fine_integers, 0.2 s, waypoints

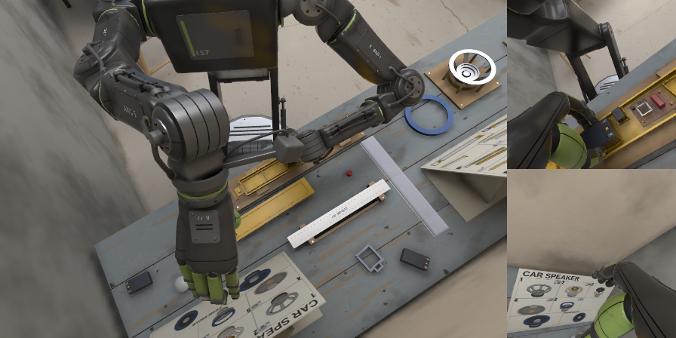R 610 60 462, -1 0 -100, 100 0 -1, 96, tips 15 -12 123, 21 106 124, 4 106 125, -13 107 122, -28 104 102. L 269 183 46, 12 7 -99, 86 49 14, 29, tips 15 -24 124, 23 -68 125, 6 -68 125, -10 -43 56, -22 -42 51. Base. Camera 675 134 951, -37 -8 -93, 1 100 -8
60991,5955,46230,-22209,-22147,37,9600,1498,-1203,12307,2110,10565,12424,397,10633,12532,-1253,10669,12163,-2814,10436,10222,26874,18320,4552,15421,26556,1894,2908,1515,-2416,12412,2317,-6811,12536,575,-6836,12499,-1006,-4335,5568,-2202,-4202,5102,0,0,0

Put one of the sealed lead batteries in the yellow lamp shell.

60986,5955,46238,-22205,-22164,27,9600,1492,-1200,12307,2113,10562,12425,393,10631,12533,-1256,10666,12164,-2816,10434,10224,26687,18236,4444,15492,26677,1546,1413,1818,-5207,11457,2169,-5269,12144,542,-5507,12009,-1017,-4361,5543,-2164,-4206,5115,0,3,3
